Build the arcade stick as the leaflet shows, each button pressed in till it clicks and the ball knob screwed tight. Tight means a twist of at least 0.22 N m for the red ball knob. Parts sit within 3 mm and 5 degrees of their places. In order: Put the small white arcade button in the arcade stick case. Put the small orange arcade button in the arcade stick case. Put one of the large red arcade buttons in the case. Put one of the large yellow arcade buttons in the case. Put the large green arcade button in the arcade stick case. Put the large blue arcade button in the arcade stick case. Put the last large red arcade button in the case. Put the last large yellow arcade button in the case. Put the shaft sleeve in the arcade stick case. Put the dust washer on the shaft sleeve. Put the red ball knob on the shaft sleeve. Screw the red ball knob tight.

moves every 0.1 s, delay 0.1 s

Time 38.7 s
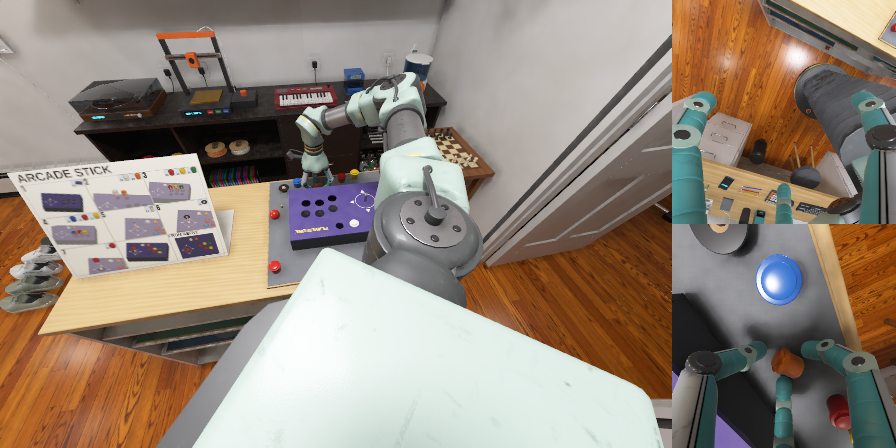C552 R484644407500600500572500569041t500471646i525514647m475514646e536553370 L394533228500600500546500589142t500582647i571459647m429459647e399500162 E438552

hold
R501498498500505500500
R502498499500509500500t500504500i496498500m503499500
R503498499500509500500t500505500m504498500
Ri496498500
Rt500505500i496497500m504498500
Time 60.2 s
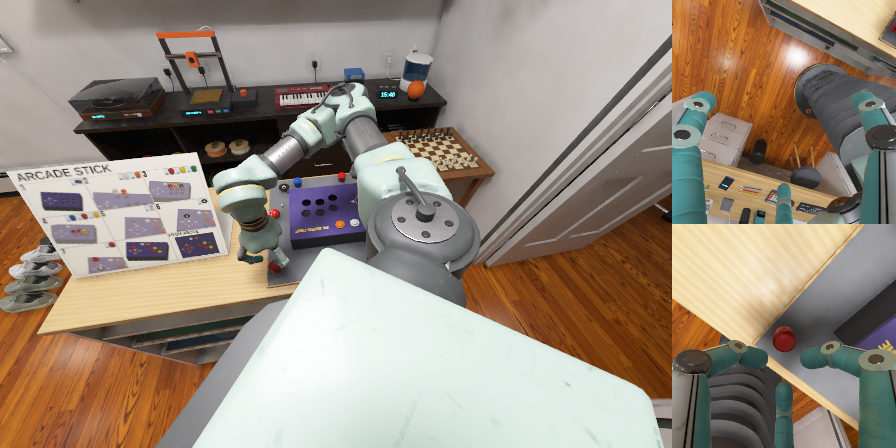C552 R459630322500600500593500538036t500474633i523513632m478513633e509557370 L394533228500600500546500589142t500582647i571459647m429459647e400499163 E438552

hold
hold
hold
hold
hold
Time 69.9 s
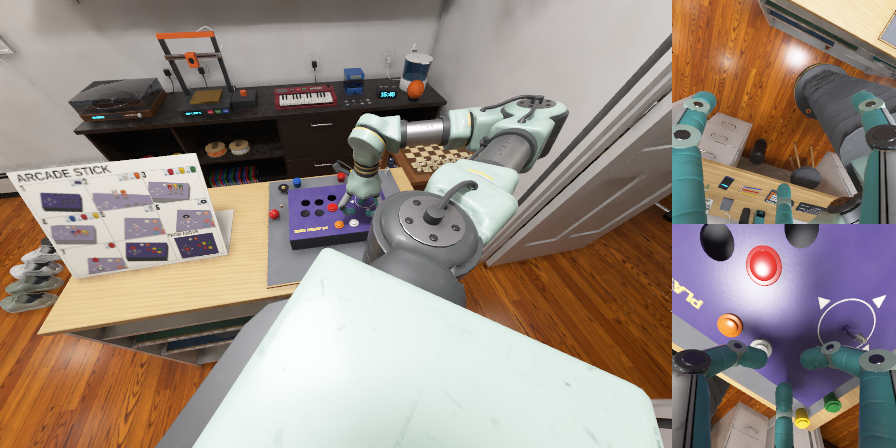C552 R523625358500600500593500538036t500473632i523513632m477513633e588553344 L393533228500600500546500589142t500582647i571459647m429459647e399500163 E438552

R563499467e546488432
R563498467e542486427
R564498467e536483423
R558499470e527484429
R547501475e517488443
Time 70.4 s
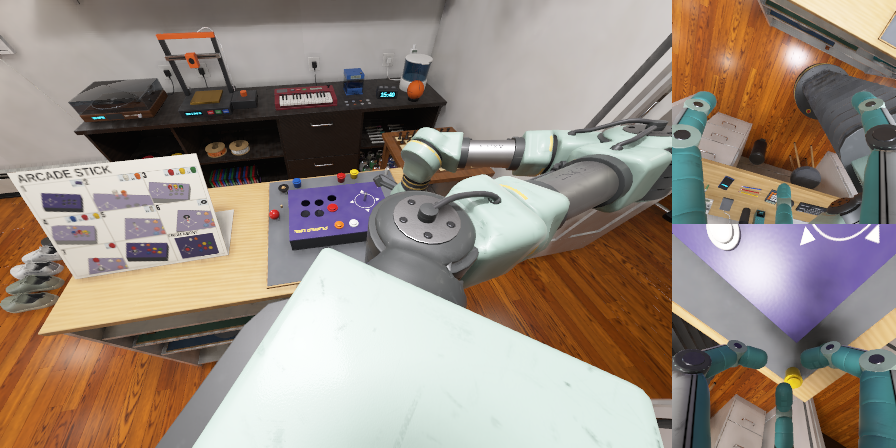C552 R549625345500600500593500538036t500473632i523513632m477513633e607549315 L393533228500600500546500589142t500582647i571459647m429459647e399500163 E438552

R537501481e510485457
R531502484e502463474
R526507487e496453490
R519515490e494461503
R512517493e494480509
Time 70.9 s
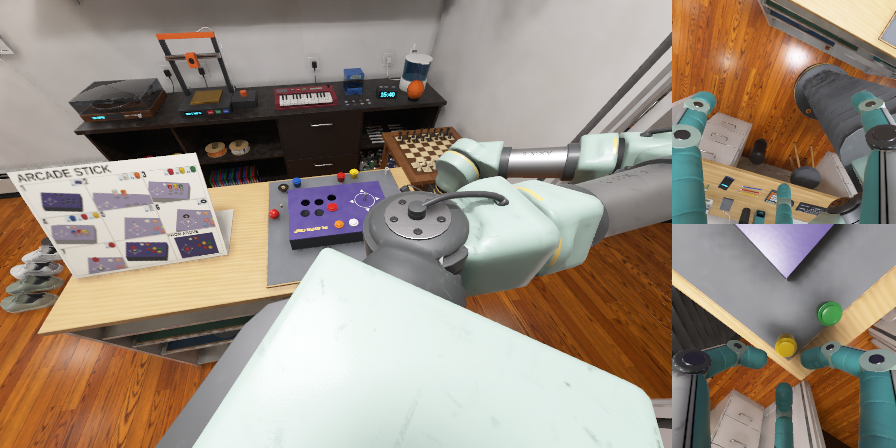C552 R564627338501600500593500538036t500474632i523513632m477513633e611537297 L393533228500600500546500589142t500582647i571459647m429459647e399500163 E438552

Re497493506
hold
hold
hold
R500500499
R501507499e498501508
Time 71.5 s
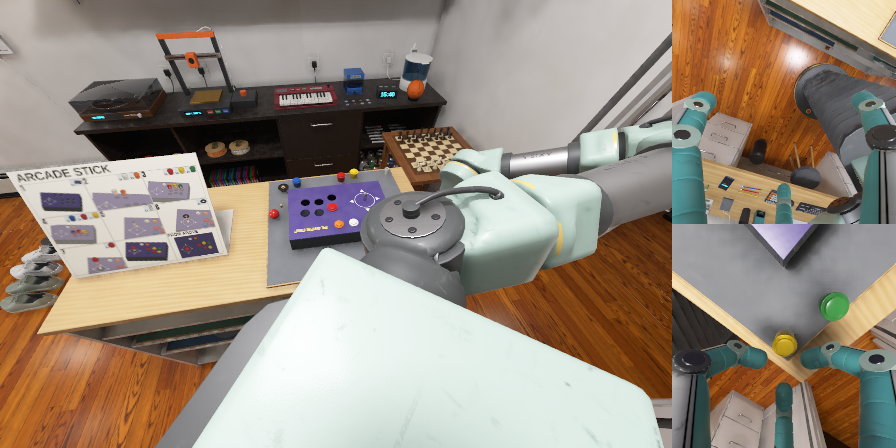C552 R566631336500600500593500538036t500474632i523513632m477513633e610532299 L393533228500600500546500589142t500582647i571459647m429459647e399500163 E438552

R502515500e497500514
R502521500e496500519
R502524499e495503521
R501520499e496503518
R501515499e496503515
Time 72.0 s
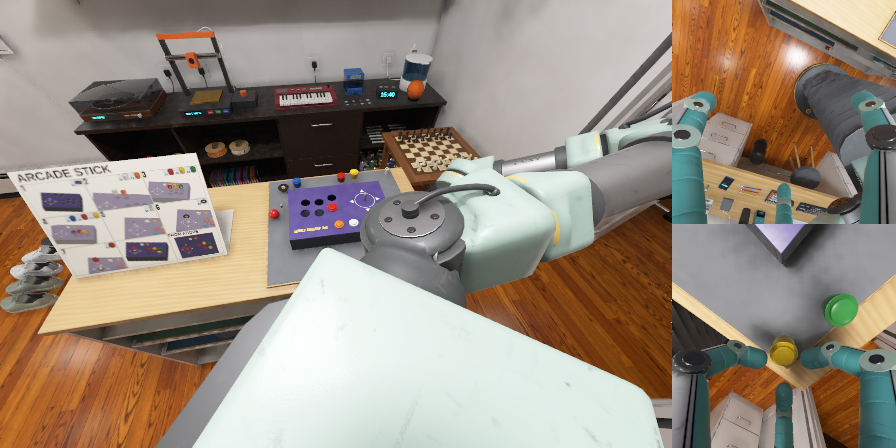C552 R566637337501600500593500538036t500474632i523513632m477513633e609533304 L393533228500600500546500589142t500582647i571459647m429459647e399500163 E438552

R501508499e498502508
Re499501504
R500500498
Rt500505500i497498500m504498500
Rt500506500i496498500m504497500
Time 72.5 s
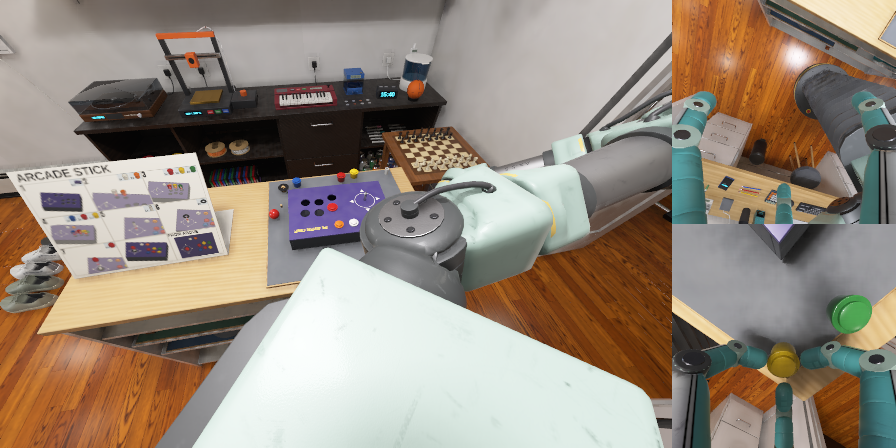C552 R566641336501600500593500538036t500474632i523513632m477513633e608534308 L393533228500600500546500589142t500582647i571459647m429459647e399500163 E438552

Ri496498500m504497500
Rt500503500i496498500m504497500
Rt500502500i496498500m505498500
Rt500503500i496497500m505498500
Rt500503500i496497500m505498500
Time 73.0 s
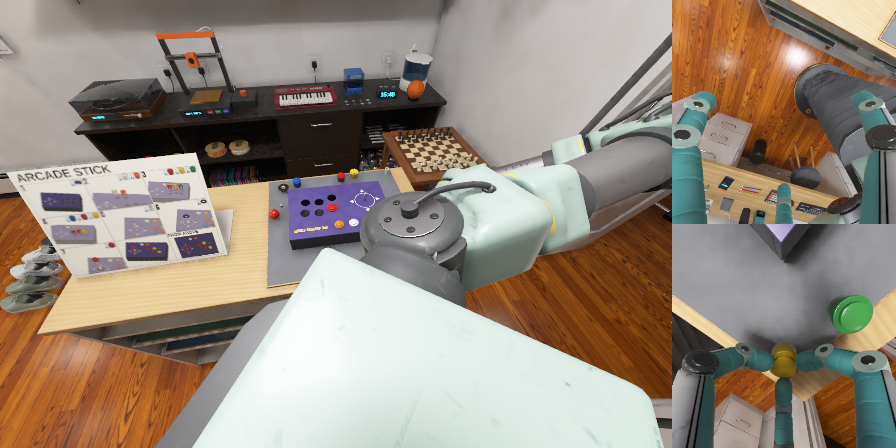C552 R566641336501600500593500538023t500480632i517510632m483509633e608534308 L393533228500600500546500589142t500582647i571459647m429459647e399500163 E438552

Rt500504500i496497500m504497500
Rt500501500i500500501m500499500
Rt500501498i497499498m503498497
Rt500502497i495497496m505497495
Rm505497496
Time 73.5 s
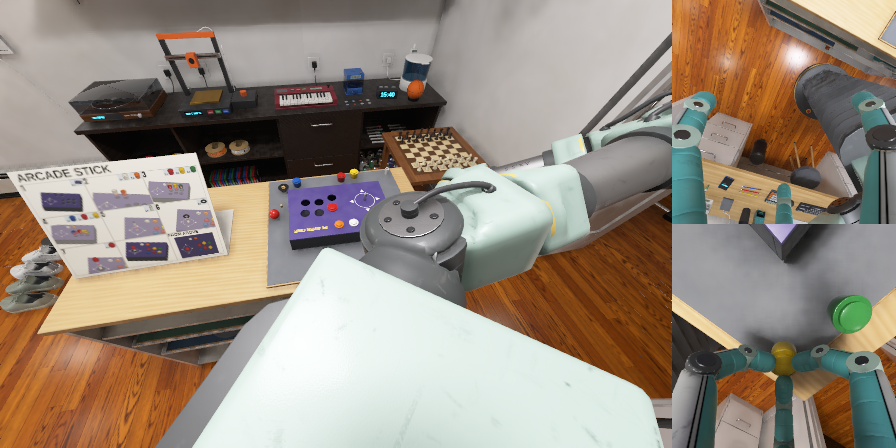C552 R566641336501600500593500538018t500482633i515509633m486508634e608533308 L393533228500600500546500589142t500582647i571459647m429459647e399500163 E438552

Rm506498497
Rt500504498i494497496m507497496
Rt500505498i493497496
Ri493496495m508497495
hold
R501492499e497489502
R501480499e492472504
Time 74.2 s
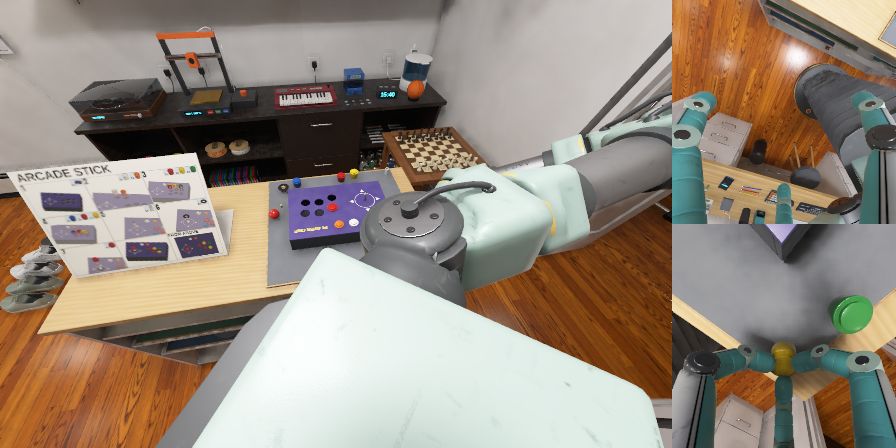C552 R566641336500600500593500538018t500482632i515508632m486508632e608534308 L393533228500600500546500589142t500582647i571459647m429459647e399500163 E438552

R500464500e484450506
R498448500e481439496
R488446506500501501500e481447497
R473455515500504501500
R457471523500506501500
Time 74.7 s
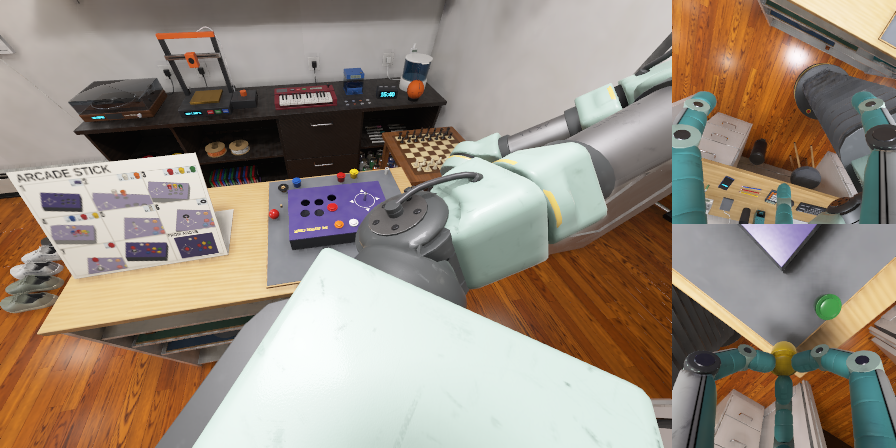C552 R564625338500600500593500537018t500482633i515508632m486508632e602516308 L393533228500600500546500589142t500582647i571459647m429459647e399500163 E438552

R446486528500508500500
R440494529500509500500
R437498527500509500500e478529559
R435499523501510501500
R434499520501510501500
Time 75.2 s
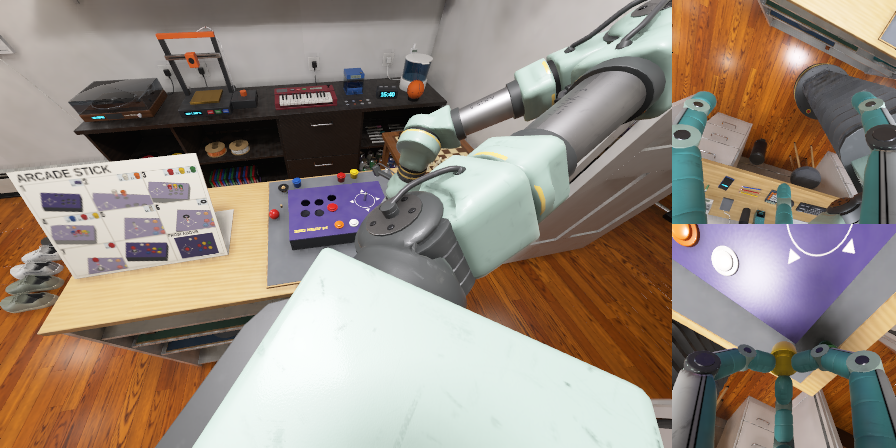C552 R541620349501600499597500526018t500482633i515508632m486508632e594518326 L393533228500600500546500589142t500582647i571459647m429459647e399500163 E438552

R434498518501509501500
R434498517500509500500
R433498518500509500500
R433499518500509500500
R434499517500509501500
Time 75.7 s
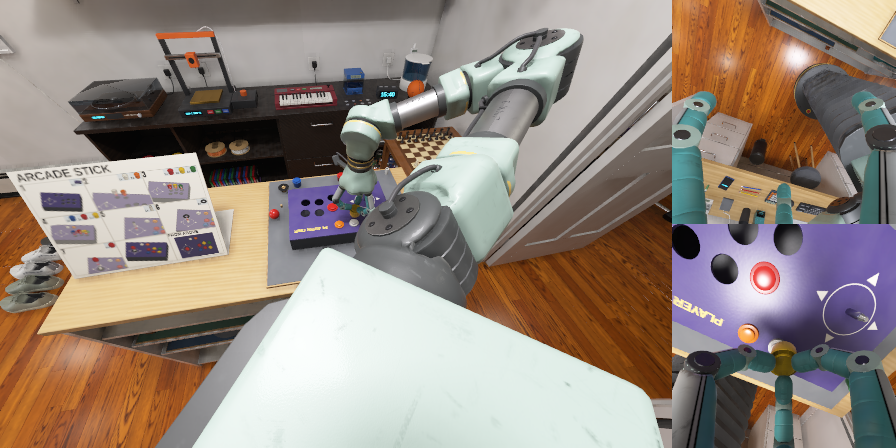C552 R513620358501600500599499512018t500482633i515508632m486508632e580532349 L393533228500600500546500589142t500582647i571459647m429459647e399500163 E438552

R436499516501509501500
R447503513501508501500t500505497i492496495m507497496
R462511509501506500500
R479513505
R491509501
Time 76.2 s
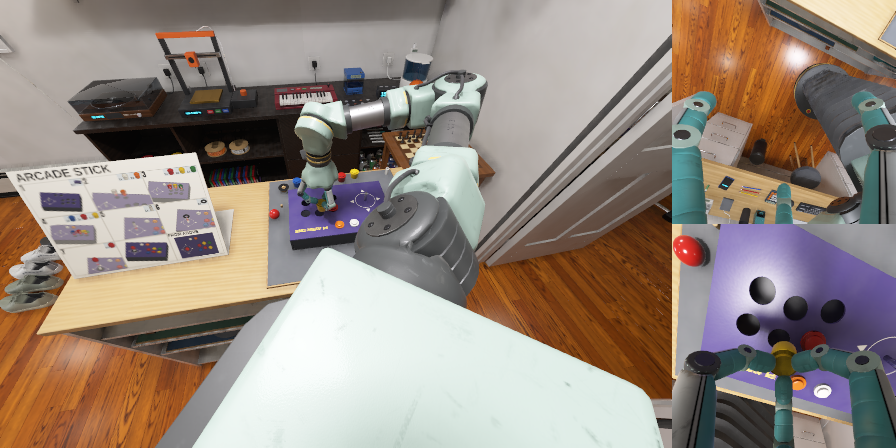C552 R490622364500600500600500501018t500482633i515508633m486508633e561550363 L394533228500600500546500589142t500582647i571459647m429459647e400500162 E438552

R498503500
hold
hold
hold
R500501498
R501504498
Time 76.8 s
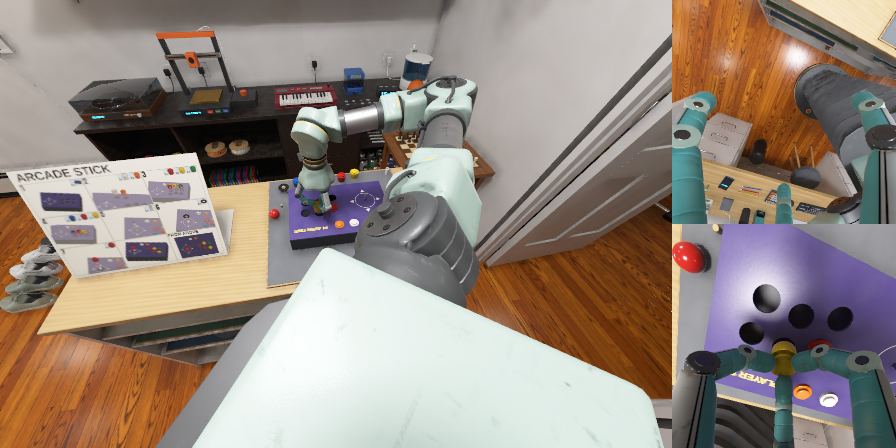C552 R489624365500600500600500501018t500482633i515508633m486508633e558552364 L394533228500600500546500589142t500582647i571459647m429459647e400500163 E438552

R501506498
R501508498
R501510499
R501513499
R501513499
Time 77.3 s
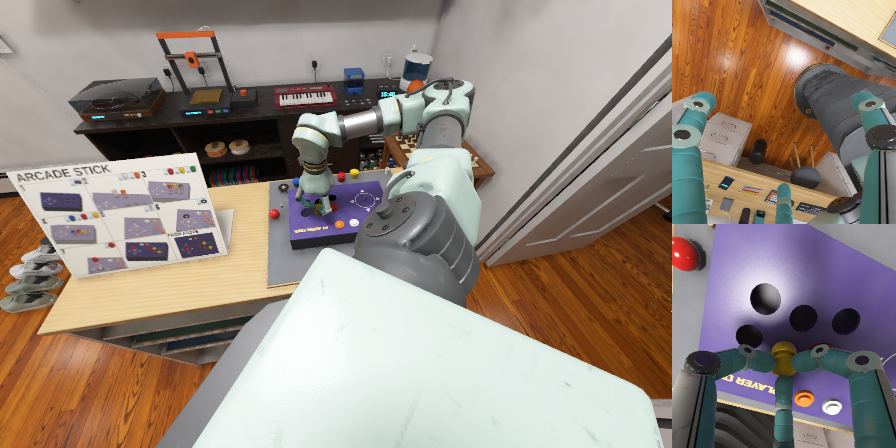C552 R489628364500600500600500501018t500482633i515508633m486508633e558553364 L394533228500600500546500589142t500582647i571459647m429459647e400500163 E438552

R500512499
R500510499
R500507499
R500504499
hold
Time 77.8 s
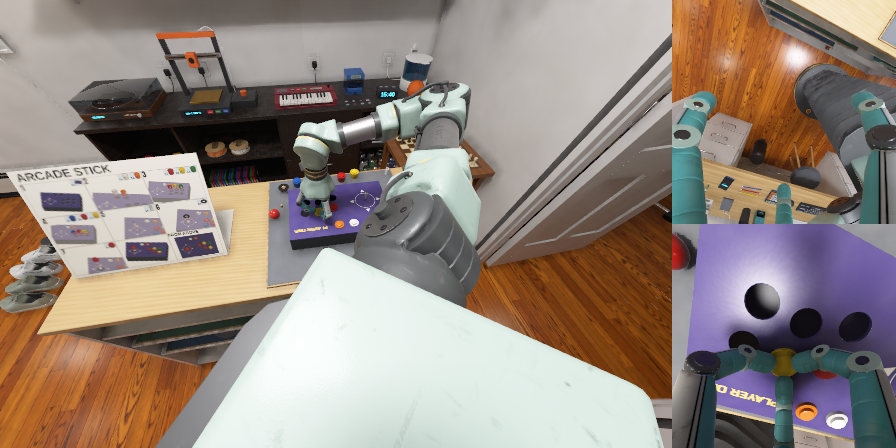C552 R489632364500600500600500501018t500482632i515509632m486508632e557555365 L394533228500600500546500589142t500582647i571459647m429459647e399500163 E438552

hold
hold
R500499499
R500496499
R500495499
hold
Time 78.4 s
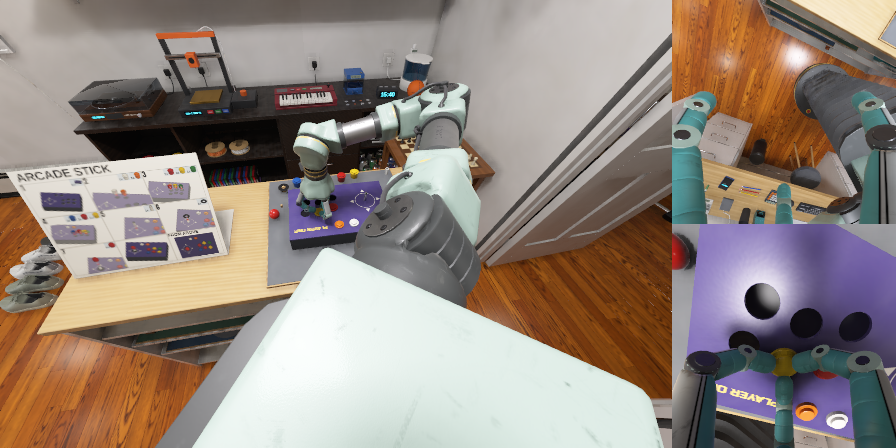C552 R489632364500600500600500501018t500483632i515509633m486508632e557555365 L393533228500600500546500589142t500582647i571459647m429459647e399500163 E438552

hold
Ri492495494m508497496
hold
hold
Rt500502499i496498497m504498498
Rt500499500i499500500m500500499
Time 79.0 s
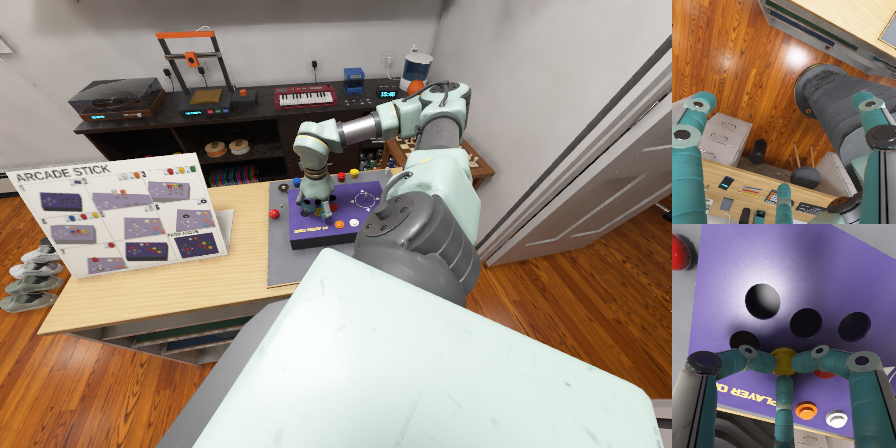C552 R489631364500600500600500501018t500483632i515509633m486509634e557555364 L394533228500600500546500589142t500582647i571459647m429459647e400500162 E438552

Rt500497501i501501500m498501500
Rt500495501i505502501m497502500
R501499499i505503501m495502500
Rt500497500
Ri502501500
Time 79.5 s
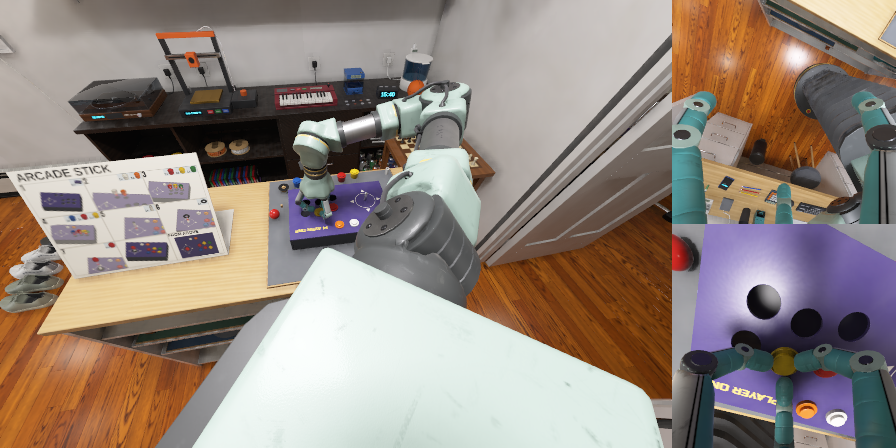C552 R489631364500600500600500501025t500479632i517510633m482510633e557554364 L394533228500600500546500589142t500582647i571459647m429459647e400500163 E438552

hold
R504492498t500496501i504502500m496502500
R508481498500501501500t500496500
R522477496500503501500
R542482494500506501500e536465482
R560490491500508500500e546458473
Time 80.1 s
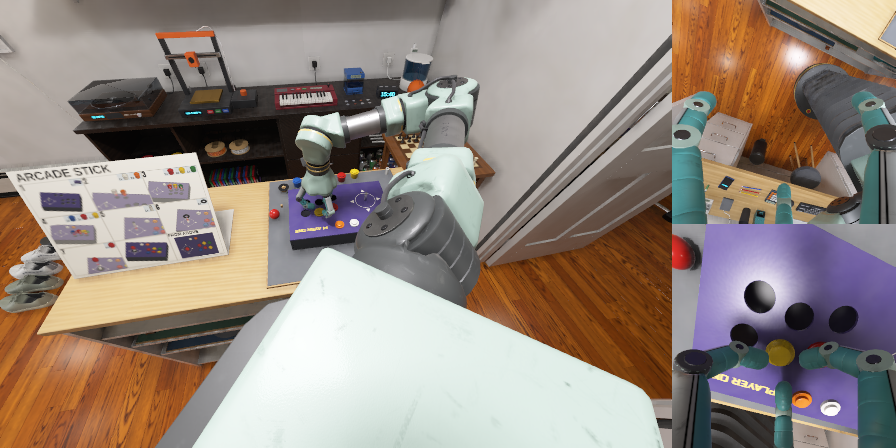C552 R491627364499600500600501500034t500475633i522513633m478512633e561551363 L394533228500600500546500589142t500582647i571459647m429459647e400499162 E438552

R569495490500509500500
R572497490499509500500
R572498490499509500500
R572499490500510500500
R572498490500510500500e536467453
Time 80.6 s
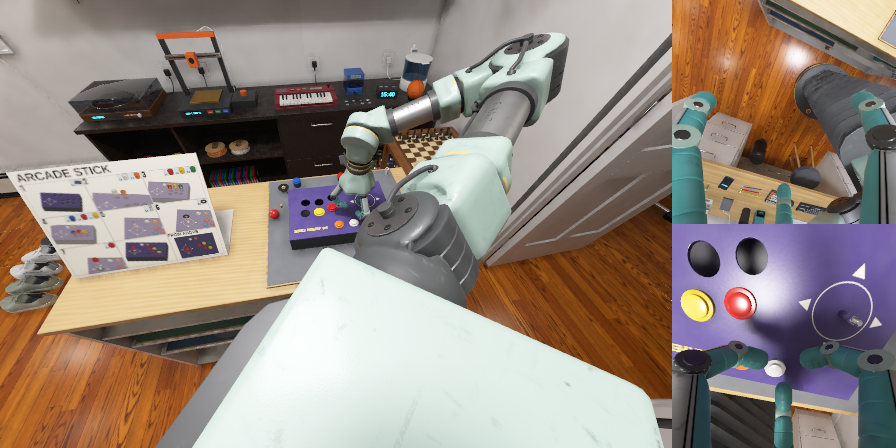C552 R518625361499600500599501488035t500474632i522513633m477513633e579532349 L393533228500600500546500589142t500582647i571459647m429459647e399500163 E438552

R572498490500510500500e533472452
R572498490500509500500e530476451
R572500490500509500500e526480453
R570502490500509500500e521484457
R558507492500508499500e517493468
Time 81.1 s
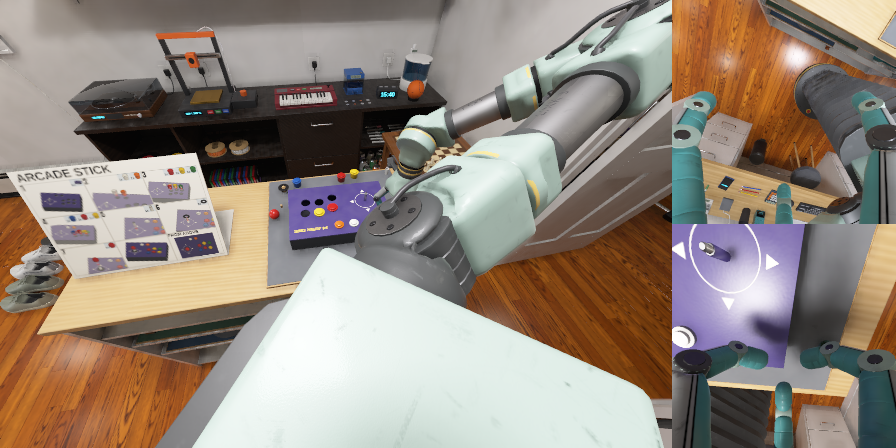C552 R548625357499600500596501474035t500474632i522513633m477513633e594520328 L393533228500600500546500589142t500582647i571459647m429459647e399500163 E438552

R540515494500505499500
R521517496
R509512498
hold
hold
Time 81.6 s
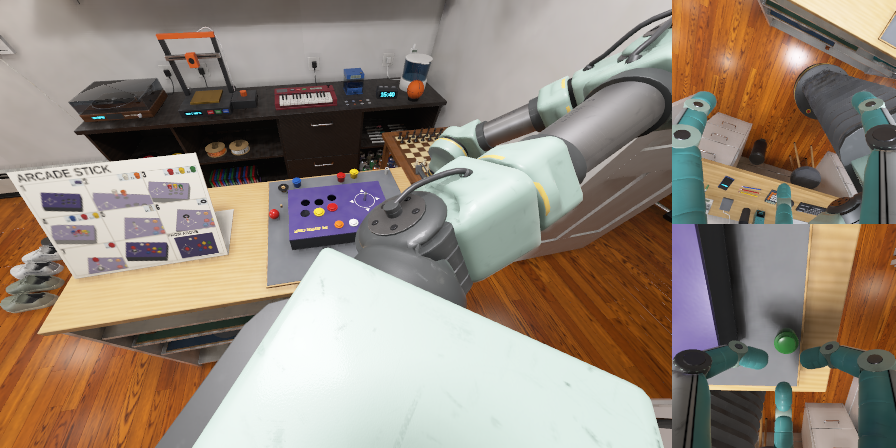C552 R564630355500600500594500467035t500474632i522513633m477513633e598520321 L393533228500600500546500589142t500582647i571459647m429459647e399500163 E438552

hold
hold
hold
R501507500
R501516500
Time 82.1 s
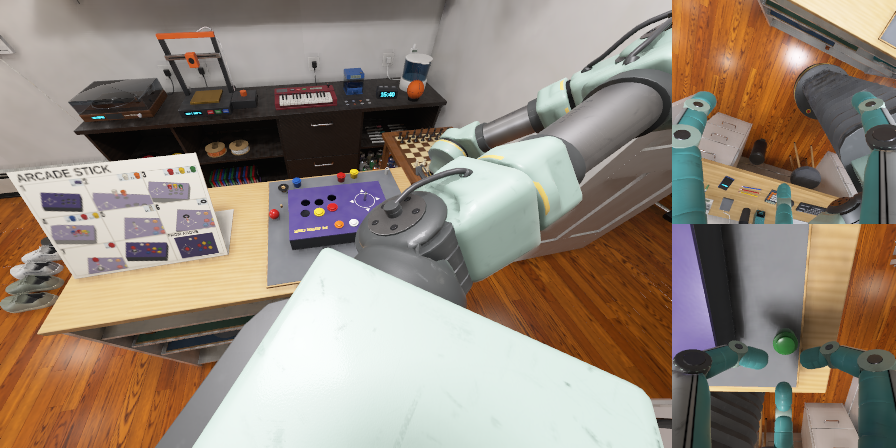C552 R565631355500600500594500467035t500474632i522513633m477513633e598520321 L393533228500600500546500589142t500582647i571459647m429459647e399500163 E438552

R501523500
R501524500
R501520500
R501515499
hold
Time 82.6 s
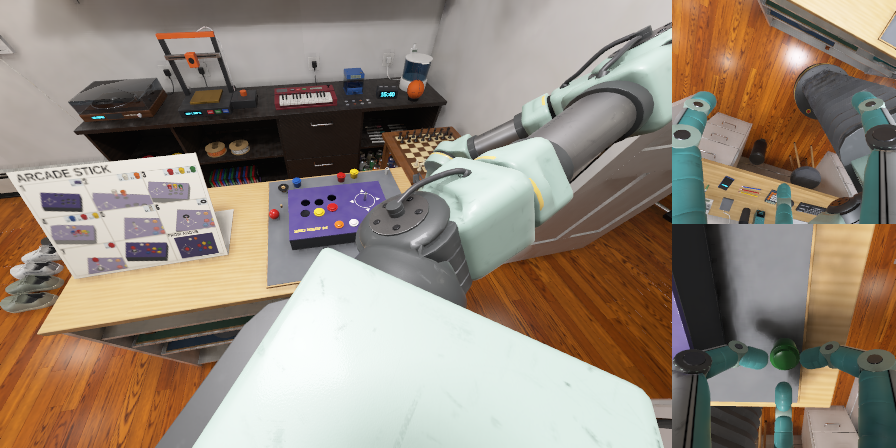C552 R565639356500600500594500467035t500474632i522513633m477513633e598526325 L393533228500600500546500589142t500582647i571459647m429459647e399500163 E438552

hold
hold
R500499499t500505500i496498499m505498499
Rt500506500i495497499
Ri496497500m505497500
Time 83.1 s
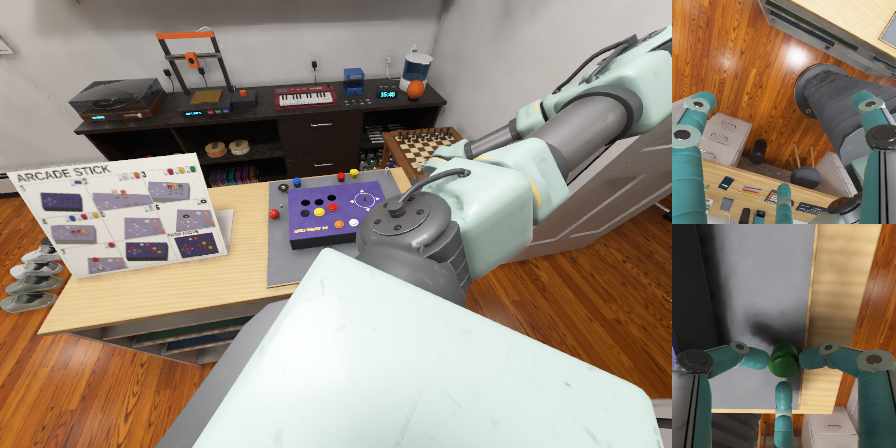C552 R565641356500600500594500467031t500477632i521512633m479512633e598527327 L393533228500600500546500589142t500582647i571459647m429459647e399500163 E438552

Rt500503500i496497500m504497500
Rt500502500i496498500m504497500
Rt500503500i496498500m505497500
Rt500503500i496498500m505498500
Rt500504500i500501500m500501500
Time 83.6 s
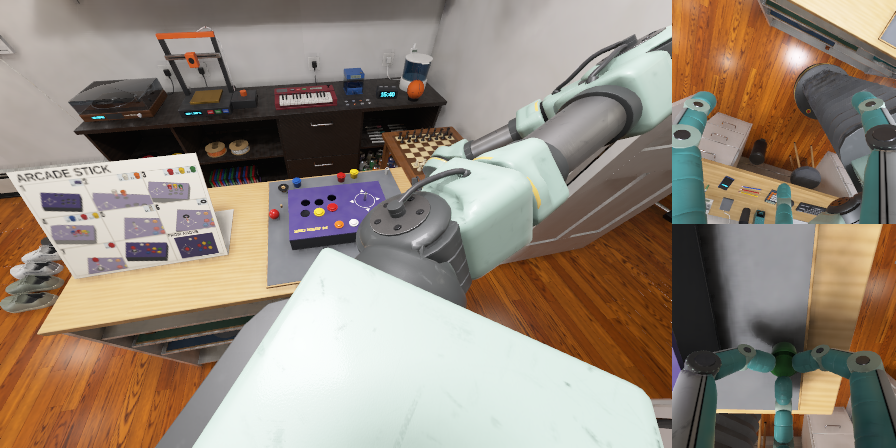C552 R565641356500600500594500467019t500482633i515509633m485508633e598527327 L393533228500600500546500589142t500582647i571459647m429459647e399500163 E438552

Rt500500499i498499498m503499498
Rt500502498i495497496m506497496
hold
Ri494497497
Rt500503498m506497496
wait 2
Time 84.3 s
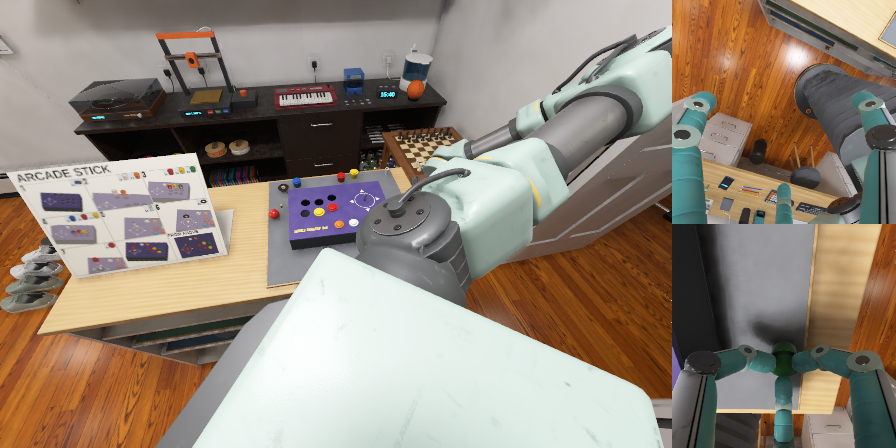C552 R565641356500600500594500467018t500482632i515508632m485508633e598527327 L393533228500600500546500589142t500582647i571459647m429459647e399500163 E438552

R500486499
R500471499
R499452499e502470478
R493442499500501500500
R475449500
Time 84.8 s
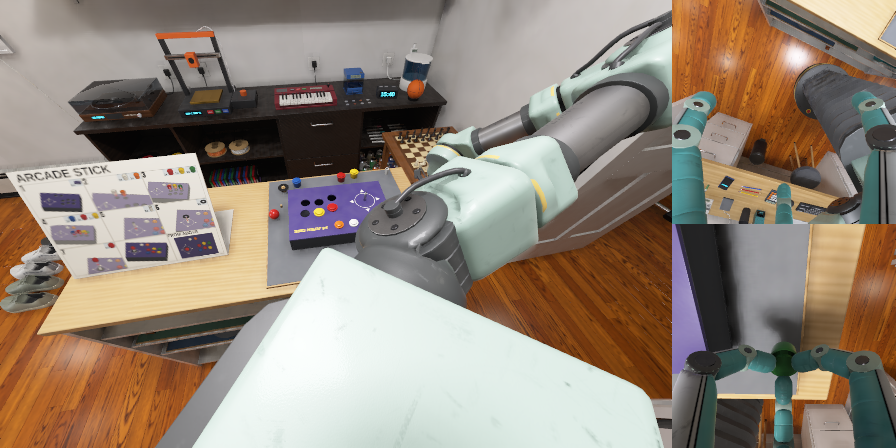C552 R565631356500600500594500467018t500482632i515508633m485508633e598522323 L393533228500600500546500589142t500582647i571459647m429459647e399500163 E438552

R455464502i493497496
R438481505t500504497m507496495
R431492506t500503498m506497496e478514543
R429497506i494498497m506497497e474524549
R429499505
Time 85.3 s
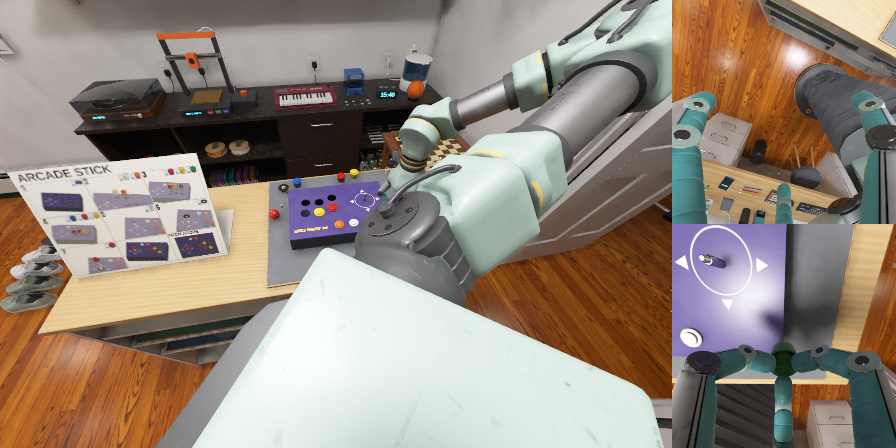C552 R544620358500600500594500466018t500482632i515508633m485508633e592516328 L393533228500600500546500589142t500582647i571459647m429459647e399500163 E438552

R429498505
R428499504
R428499504
R428499505
R428499505
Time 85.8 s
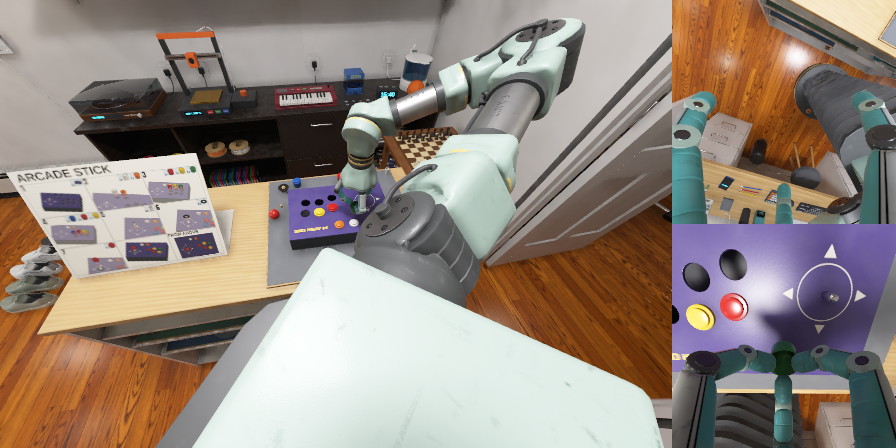C552 R516620360500600500594500466018t500482632i515509633m485508633e578530349 L393533228500600500546500589142t500582647i571459647m429459647e399500163 E438552

R428498505
R430499505
R434500504
R449507502
R467513500
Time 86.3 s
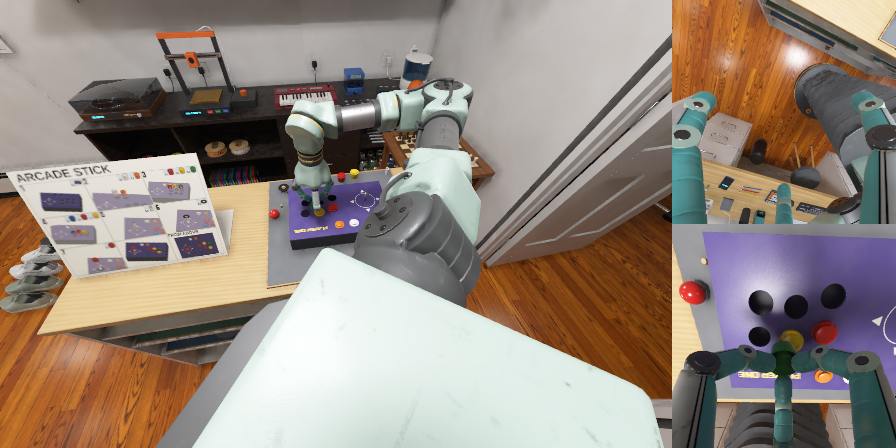C552 R484620363500600500594500466018t500482632i515509633m485508633e557554365 L394533228500600500546500589142t500582647i571459647m429459647e399500162 E438552

R484511500
R495506499
hold
hold
hold
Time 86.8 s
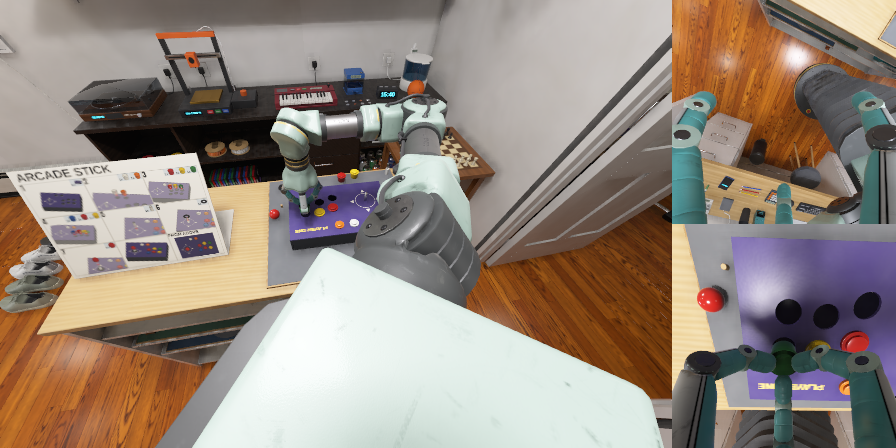C552 R478624364500600500594500466018t500482632i515509633m485508633e548562367 L394533228500600500546500589142t500582647i571459647m429459647e400500162 E438552

hold
R500501498
R501503498
R501506498
R501507498
